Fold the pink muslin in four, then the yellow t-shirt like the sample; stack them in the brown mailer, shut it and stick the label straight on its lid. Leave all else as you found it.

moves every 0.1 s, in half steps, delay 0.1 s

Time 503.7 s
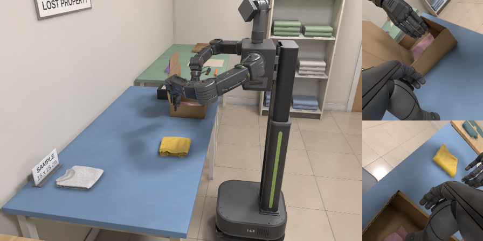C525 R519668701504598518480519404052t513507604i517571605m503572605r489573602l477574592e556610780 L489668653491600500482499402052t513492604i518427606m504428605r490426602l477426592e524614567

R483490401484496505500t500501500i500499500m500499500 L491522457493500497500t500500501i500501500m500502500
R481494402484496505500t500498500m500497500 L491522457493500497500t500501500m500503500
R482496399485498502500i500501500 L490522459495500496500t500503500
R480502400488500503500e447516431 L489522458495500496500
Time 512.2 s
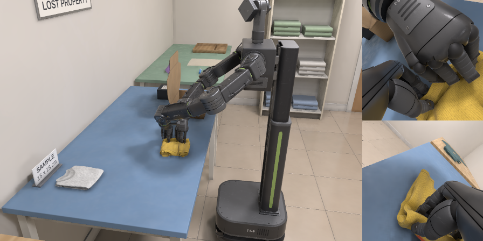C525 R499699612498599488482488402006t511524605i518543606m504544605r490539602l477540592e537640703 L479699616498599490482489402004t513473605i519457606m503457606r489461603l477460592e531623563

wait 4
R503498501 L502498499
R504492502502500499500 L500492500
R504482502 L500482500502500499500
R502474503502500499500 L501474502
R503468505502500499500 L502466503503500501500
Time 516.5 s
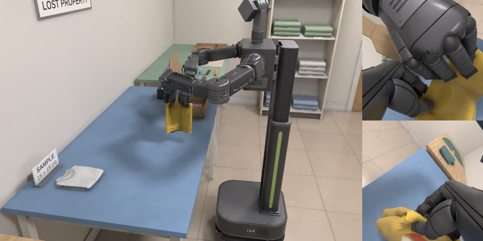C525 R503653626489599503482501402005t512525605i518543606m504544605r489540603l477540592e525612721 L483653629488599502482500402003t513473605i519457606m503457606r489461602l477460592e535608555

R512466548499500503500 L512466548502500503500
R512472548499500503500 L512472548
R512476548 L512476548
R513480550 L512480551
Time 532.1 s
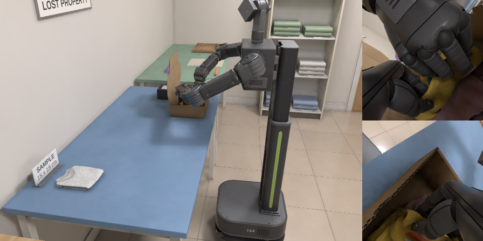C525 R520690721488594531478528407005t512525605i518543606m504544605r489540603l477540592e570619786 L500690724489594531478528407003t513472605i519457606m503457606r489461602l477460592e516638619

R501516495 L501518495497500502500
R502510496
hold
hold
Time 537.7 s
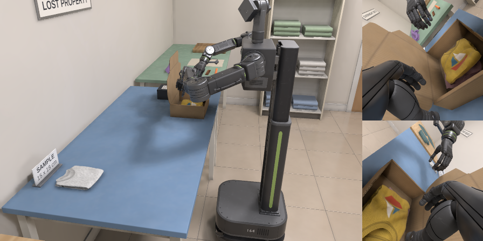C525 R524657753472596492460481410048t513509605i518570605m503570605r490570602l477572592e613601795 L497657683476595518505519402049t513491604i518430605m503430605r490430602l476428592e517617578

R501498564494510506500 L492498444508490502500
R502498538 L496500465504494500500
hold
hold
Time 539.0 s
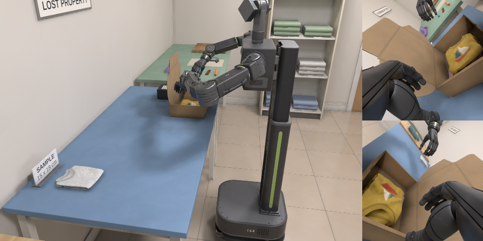C525 R524656766468594490455475414048t513509605i518570605m503570605r490570602l477572592e617600794 L495656672474594521512525404049t513491604i518430605m503430605r490430602l476428592e525617567

B495488500
B489476499
B483465499
B478456498
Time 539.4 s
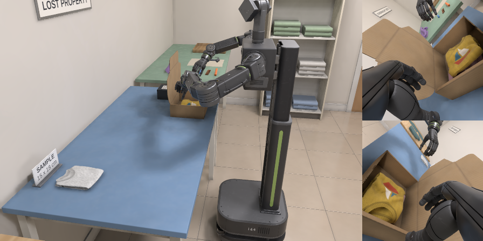C525 R526656769468594490455476414048t513509605i518570605m503570605r490570602l477572592e620599799 L497657675474594522512526404049t513491604i518430605m503430605r490430602l476428592e528617572

B475449498
B474445498
B475446499
B477449499
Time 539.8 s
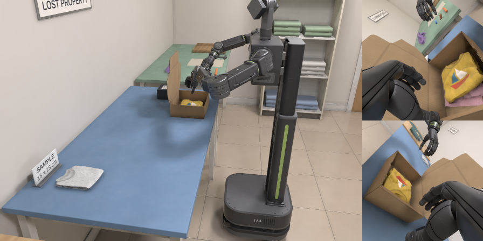C525 R542656791468594490455475414048t513509605i518570605m503570605r490570602l477572592e635599818 L513656697474594522511525404049t513491604i518430605m503430605r490430602l476428592e541617592

B479456498
B483465498
B488476499
B494488500
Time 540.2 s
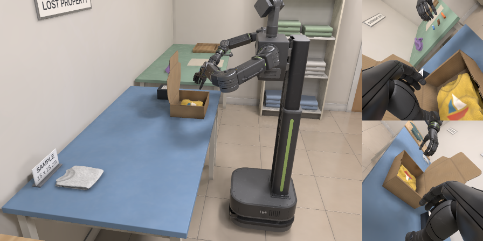C525 R555656809468594490454475415048t513509605i518570605m503570605r490570602l477572592e648600835 L525656716474594521511525404049t513491604i518430605m503430605r490430602l476428592e553617610

hold
hold
hold
hold
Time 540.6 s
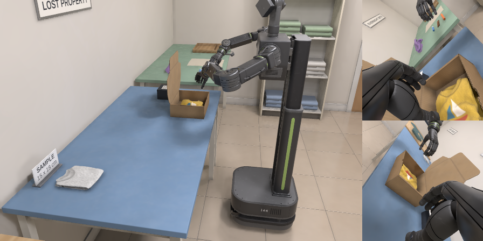C525 R556656811468594490454475415048t513509605i518570605m503570605r490570602l477572592e650600838 L527656717474594522511525404049t513491604i518430605m503430605r490430602l476428592e556616613

hold
hold
hold
hold
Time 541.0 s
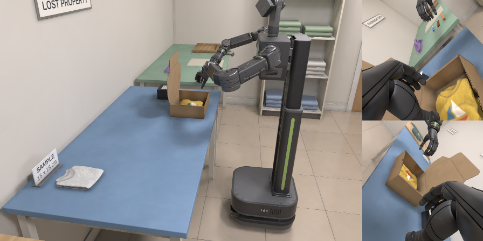C525 R557656812468594490454475415048t513509605i518570605m503570605r490570602l477572592e650599838 L527656718474594522511525404049t513491604i518430605m503430605r490430602l476428592e555617613

Lt501500500i500499500
Lt517493501i500491499m500494501r500499500
Lt538472493i502472493m500478501r499490500l499496499
Lt544452479i503462485m500458493r498472497l496488495
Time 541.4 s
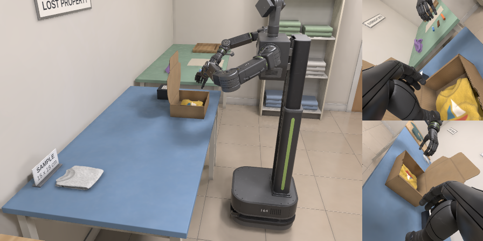C525 R557656811468594490454475415048t513509605i518570605m503570605r490570602l477572592e650600838 L527656718474594522511525404050t517490605i518427605m503429606r490429602l476428592e555617613

Lt526441465i504466481m501456485r496459486l492476486
Lt495445463i503481487m501469483r497463481l492476484
Lt485466477i501492493r498482488
Lt488486491i501494494m500492492r499492493
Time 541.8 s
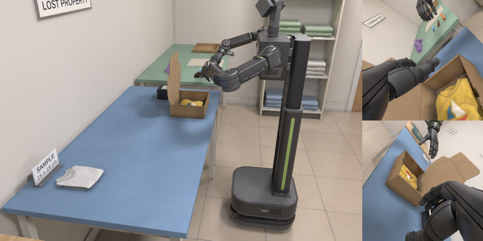C525 R557656811468594490454475415048t513509605i518570605m503570605r490570602l477572592e650600838 L527656718474594522511525404032t561428572i522386587m504380594r486388591l469405580e555617613

Lt493496499r499496495l499498498
Rt501500500i500501500 Lm500497497l499498498
Rt518510500i501510499m500506501r500502500 Lt498499500r500498498l500498498
Rt539529492i502528494m500519502r499512500l498504499 Ll500498498
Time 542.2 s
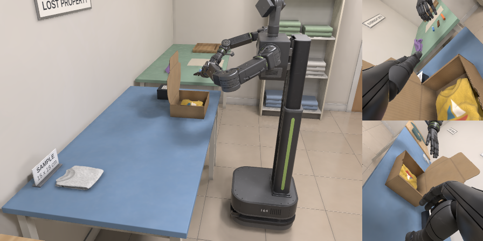C525 R557656811468594490454475415048t513509605i518570605m503570605r490570602l477572592e650600838 L527656718474594522511525404024t547413563i523380582m504372586r485379582l467398574e555617613

Rt544548477i504542483m500544492r498531495l496512496 Ll500498498
Rt524558465i504537479m501547483r497537489l492524487 Ll499498498
Rt497552465m501530484r497535482l492523485 Lt501500500
Ri501508492m501511492r498521485l495516488
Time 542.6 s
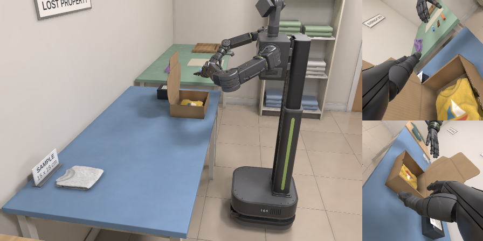C525 R557656811468594490454475415045t562555585i521612590m503612599r488600598l473585587e650600838 L527656718474594522511525404024t547413562i523380582m504372586r485378582l466396571e555617613

Ri500503496m500507493 Ll500501500
Rt492504499m500505495r499504495l499503496 Ll501501501
Rt496502500m500504496l499503496 L502498496
R501498497496502498500m500502498l499503496 L500498488502498496500t499500500
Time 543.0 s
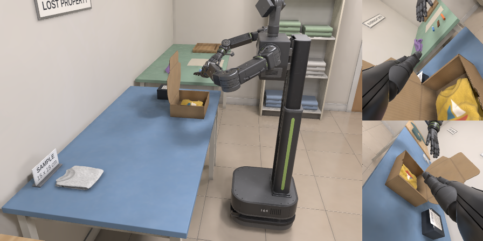C525 R557656811468594490454475415024t549586563i522620582m504627587r486621583l467601575e650600838 L527656718474594522511525404025t548413562i523380582m504372586r485378582l466397571e555617613

R501498497494502494500l499502497 L499498479505498492500
R500498496490502492500 L498500469507496489500
R499498494489504490500 L498500462508496486500
R499498494486506488500t501500500 L498500454509496483500
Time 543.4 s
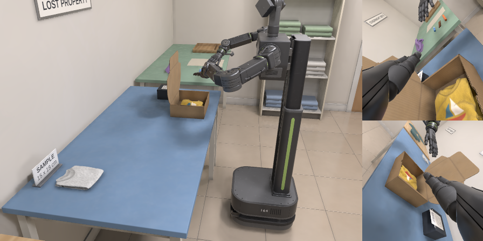C525 R557656811470595487453474416025t547587563i522620581m504629586r485622582l467601574e649600838 L527656715477594524513527405025t547413562i523380582m504372586r485378582l467397571e557616610

R498498492483506487500 L497498448510494482500
R498498492481506483500 L494498443513494478500
R495498491478506483500 L493500437513492476500
R494498490476508479500t499501500 L491500433516492472500
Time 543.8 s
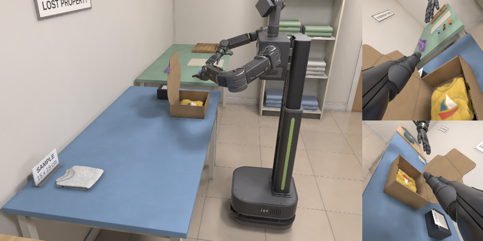C525 R556656810478595479448470420025t548587563i522620581m504629586r485622582l467601574e647601839 L526656707487595529519531407025t547413562i523380582m504372586r485378582l467397571e563614604

R492500491475510478500 L491500431517492469500
R492500491473510479500 L491500431518490468500
R491500489473508479500 L491500431518490468500
R489500490473508479500 L492502435517490469500
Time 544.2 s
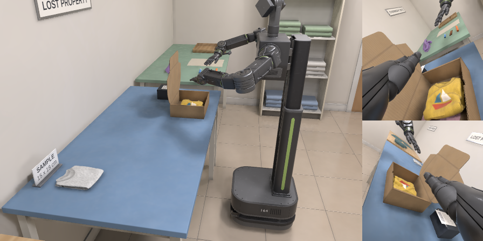C525 R555656808489593465439465428025t547587562i522620581m504629586r485622582l467601574e643602839 L525656695502593538530535411025t547413562i523380582m504372586r485378582l467397571e571613597

R489500490472508477500 L491502438517492469500
R488500491472510477500 L491502442518492468500
R487500489472510477500 L492500444518492468500
R487502489474510476500 L492500447518490468500
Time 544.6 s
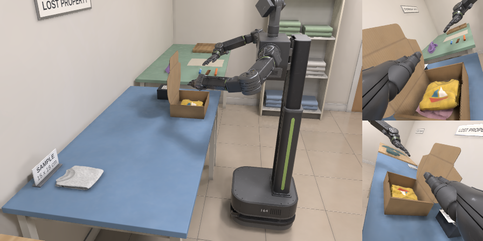C525 R553656806499586450431463438025t547587562i522620581m504629586r485622582l467601574e638604840 L523656684517586548542538417025t547413562i523380582m504372586r485378582l467397571e577614594

R487502489475508478500 L491500450517490469500
R487502489473508479500 L493502453517490469500
R487502489473510479500 L494502459517490469500
R487502489472510477500 L495502464518492468500
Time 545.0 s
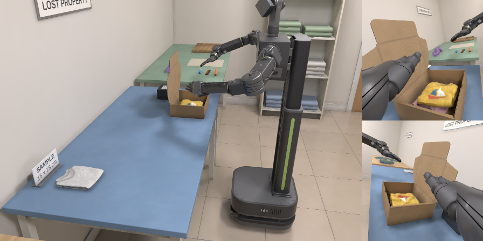C525 R551656804508577436423464448025t547587562i522620581m504629586r485622582l467601574e633607840 L522656676529576558554537424025t547413562i523380582m504372586r485378582l467397571e579614592

R486500488472510477500 L494502466518492468500
R486500488472510477500 L494502471517492469500
R484500489472510477500 L495502475517490469500
R480498491473508479500 L492498479517490469500e500520504
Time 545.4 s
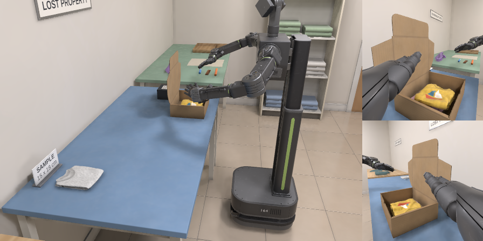C525 R548656801513563423415468459025t547587562i522620581m504629586r485622582l467601574e629611839 L521656670539563567564533431025t547413562i523380582m504372586r485378582l467397571e580616592

R479494492473508479500 L488494479518490468500e500526507
R474490492473508479500 L482490481518492468500e499532510
R470486492472510477500 L475486485517492469500e494532513
R465484493472510477500 L470482488517490469500e490532515
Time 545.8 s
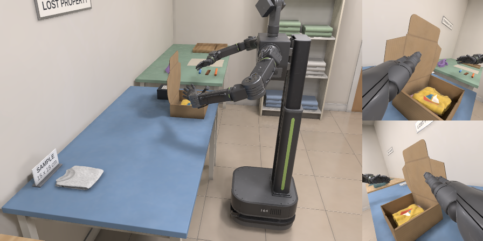C525 R544655800517547413409474468025t547587562i522620581m504629586r485622582l467601574e626618838 L519655666546547576574527439025t547413562i523380582m504372586r485378582l467397571e580619593

R461480493472510477500 L466480490517490469500e485532518
R458480492472510477500 L462480490518490468500e480530521
R455480492472510477500 L459480494518490468500e477528523
R453480491472510477500 L454480497518490468500e474528527
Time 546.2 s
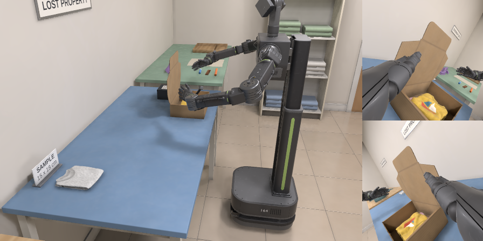C525 R537651798517529406404483477025t547587562i522620581m504629586r485622582l467601574e622624835 L513651665549529582582518445025t547413562i523380582m504372586r485378582l467397571e578625596

R452482489473510479500 L453482500517490469500e473530530
R450486486473510479500e462538476 L453486500518490471500e473530532
R448492482476508479500e462542471 L454492504516492472500e472532535
R447496478481506483500e458542469 L456496512513494478500e471532541
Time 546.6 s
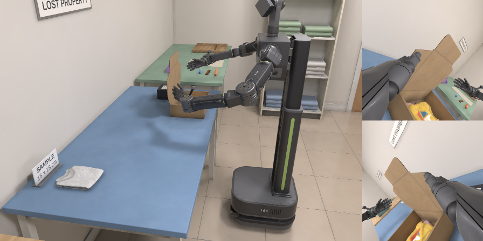C525 R528648796515511402401493485025t547587562i522620581m504629586r485622582l467601574e616629832 L504648665548511587587507451025t547413562i523380582m504372586r485378582l467397571e574630601

R447498473487504489500e456538466 L458498523508496486500e470534543
R447498466e454536462 L461498540505496492500e470534548
R449498461e453534460 L465498551e471534552
R452498459500502500500e455530459 L469498558e471532552
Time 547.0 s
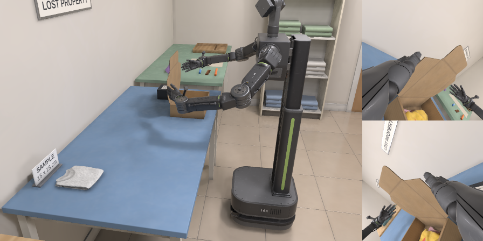C525 R518647792513500401401500487025t547587562i522620581m504629586r485622582l467601574e608636826 L496647668546500589589500454025t547413562i523380582m504372586r485378582l467397571e569635608

R456498461e458526460 L473498556e472526551
R463500466e463520466 L476498547e476522547
R473498474e470512473 L484498535e481518539
R486498485 L492498521
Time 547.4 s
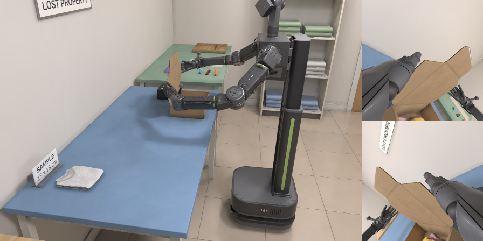C525 R509647785512500401401500488025t547587562i522620581m504629586r485622582l467601574e600641820 L490647678546500589589500454025t547413562i523380582m504372586r485378582l467397571e564640617

hold
hold
hold
hold
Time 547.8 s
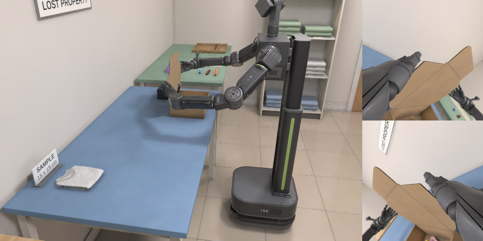C525 R507647784512500401401500488025t547587562i522620581m504629586r485622582l467601574e599642818 L489647681546500589589500454025t547413562i523380582m504372586r485378582l467397571e563642619

hold
hold
R503500501
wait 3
R504498495 L507498503
R507498491 L510498506
R512498486e509514495 L517498509
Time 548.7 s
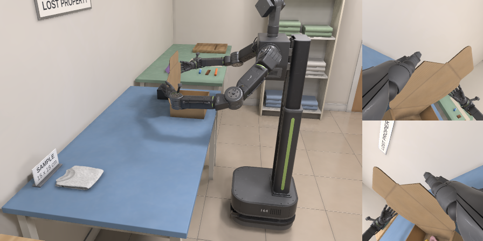C525 R507647784512500401401500488025t547587562i522620581m504629586r485622582l467601574e599642818 L489647681545500589589500455025t547413562i523380582m504372586r485378582l467397571e563642619

R517496481e513518495 L522498513
R521496481499502498500 L526498512
R525498483499504498500 L529498510498498501500e525514487
R529500485500506500500l500502498 L534500506498496501500e530518484
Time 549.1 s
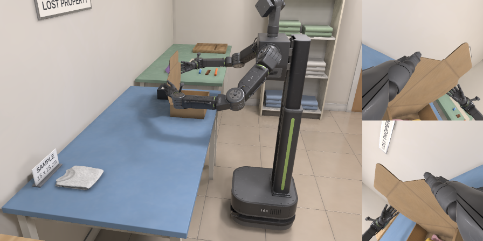C525 R510647781511500401401500489025t547587562i522620581m504629586r485622582l467601574e602644818 L492647683545500589589500455025t547413562i523380582m504372586r485378582l467397571e566643617

R533498485 L536498502500494500500e534518482
R532498483500504500500l500501498 L536498502500494500500
R532498483498506501500l500501498 L535498505500494500500
R528500481498506501500 L533500508500494500500l500501501
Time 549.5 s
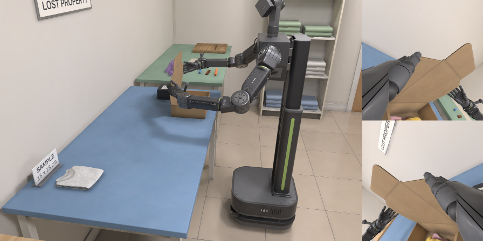C525 R514647778508501400400500492025t547587562i522620581m504629586r485622582l467603572e609645820 L497647683542501591591500458025t547413562i523380581m504372586r485378581l467396571e572645613

R527500479498508501500l499501498 L532500511503492501500
R524500479500508500500l499501498 L530500512503492501500
R522498475500510500500 L531498517502490499500
R520498474500510500500 L527498519500490500500
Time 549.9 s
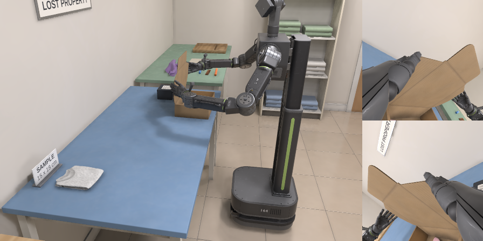C525 R519647775503500400400500497025t547587562i522620581m504629586r485622582l467602573e615647822 L503647685537501593593500463025t547413562i523380581m504372586r485378581l467397571e578647610

R519498473499508498500l500501497 L526498520500492500500
R515498477500506500500l500500499 L521498516500494500500
R510498482500506500500 L517498513
Rl500499500 L510500508500498500500l500501501
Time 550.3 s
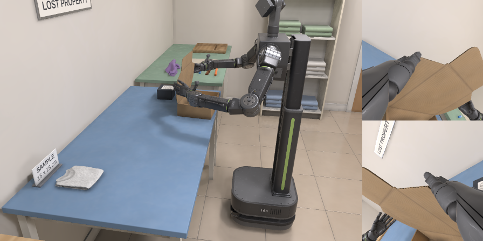C525 R521647770498500400400500503025t547587562i522620581m504629586r485622582l467602574e620647823 L507647688532501595595500468025t547413562i523380581m504372586r485378581l467397571e582647607

R505500492t499500500l499502497 Lr500501502
Ll500501501
L504498502l500501502
Rt499500501 Lr500504505l500500501
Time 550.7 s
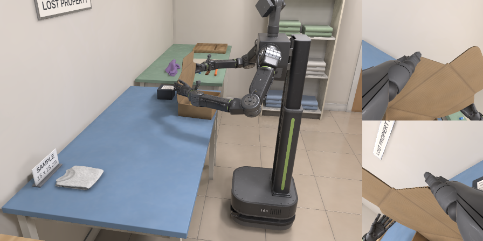C525 R522647770495500400400500505025t547587562i522620581m504629586r485622582l467600575e621647823 L507647689530501595595500470025t547413562i523379581m504372586r485376579l466397572e583647607

R502498496t501500501l500502497 Li499501501
R502498499500502500500 L501500502503500501500r500504505
R502500503500504500500t499501500 L497500499503498501500r500504504
R503500510500510500500t498501500 L491500496502496499500i500501502r500504504l500499499
